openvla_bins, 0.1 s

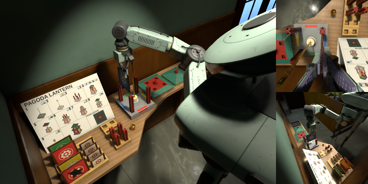R -71 -101 1016, 4 75 66, -81 41 -42, 3. Base. Camera 889, -4 -75 -66

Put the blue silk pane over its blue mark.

128 130 129 128 128 128 0 128 128 128
